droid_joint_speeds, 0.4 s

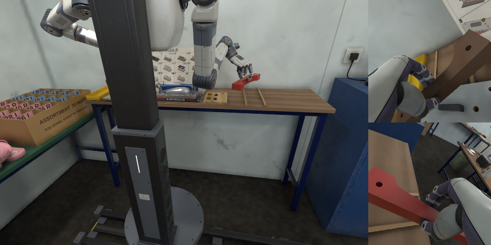R joints 15 -3 13 100 -56 -115 88, 427 -409 956, 1 -16 -99, -53 -84 13, 22, tips 14 28 124, 23 65 125, 7 65 126, -10 43 56, -22 42 51. L joints 67 67 -110 133 9 -86 106, 417 313 971, 9 18 -98, -91 -38 -15, 22, tips 15 -29 124, 23 -66 125, 7 -66 126, -10 -43 56, -22 -42 51. Torso joints 843. Base. Camera -680 -310 1234, 87 21 -45, 21 -98 -5

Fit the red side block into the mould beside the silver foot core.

[-0.35, 0.10, -0.40, 0.45, 0.23, 0.10, -0.31, 0.92, 0.000, 0.000, 0.000, 0.000, 0.000, 0.000, 0.000, 0.000, 0.000, 0.000, 0.000, 0.000, 0.000, 0.000, 0.000, 0.08, 0.01, 0.08, -0.62, 0.27, 0.35, -0.12, 0.93, 0.000, 0.000, 0.000, 0.000, 0.000, 0.000, 0.000, 0.000, 0.000, 0.000, 0.000, 0.000, 0.000, 0.000, 0.000, 0.000, 0.000, 0.000, 0.000]
